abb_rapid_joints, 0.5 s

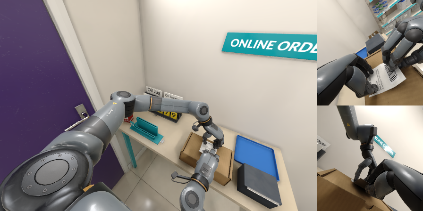R joints 8 26 -66 109 -75 -80 95, 472 -28 114, 81 -13 -57, 56 -14 82, 0, tips 17 37 122, 24 50 124, 6 53 124, -13 47 121. L joints 73 44 -81 78 -65 47 130, 548 -33 102, -1 0 -100, -12 99 0, 30, tips 17 -23 124, 26 -70 124, 6 -69 124, -15 -71 121. Torso joints 662. Base. Camera 123 44 611, 69 40 -60, 50 -87 0
T_ROB_R: MoveAbsJ [8.1,25.8,-65.7,108.6,-75.0,-79.5,95.0], vmax, fine, tool0;
T_ROB_R: g_MoveTo 0.0;
T_ROB_R: Set_thumb [16.9,37.4,122.0];
T_ROB_R: Set_index [23.7,49.8,123.6];
T_ROB_R: Set_middle [5.6,52.5,123.6];
T_ROB_R: Set_ring [-12.6,47.4,121.3];
T_ROB_L: MoveAbsJ [72.9,43.9,-81.1,77.6,-64.8,46.9,130.4], vmax, fine, tool0;
T_ROB_L: g_MoveTo 30.3;
T_ROB_L: Set_thumb [17.3,-23.0,123.7];
T_ROB_L: Set_index [25.6,-70.2,124.4];
T_ROB_L: Set_middle [5.6,-69.4,124.4];
T_ROB_L: Set_ring [-14.7,-70.7,121.0];
Set_torso [662.3];
Set_base [0.0,0.0,0.0];

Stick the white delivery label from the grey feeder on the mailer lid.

T_ROB_R: MoveAbsJ [8.1,25.8,-65.7,108.8,-75.0,-79.5,94.9], vmax, fine, tool0;
T_ROB_R: g_MoveTo 0.2;
T_ROB_R: Set_thumb [18.0,43.3,120.1];
T_ROB_R: Set_index [23.8,46.0,122.4];
T_ROB_R: Set_middle [5.6,50.6,122.7];
T_ROB_R: Set_ring [-12.8,48.0,121.2];
T_ROB_L: MoveAbsJ [73.6,46.5,-81.3,82.2,-65.7,46.4,133.1], vmax, fine, tool0;
T_ROB_L: g_MoveTo 30.5;
T_ROB_L: Set_thumb [17.0,-23.4,124.3];
T_ROB_L: Set_middle [5.6,-70.0,124.5];
T_ROB_L: Set_ring [-14.8,-70.5,120.9];
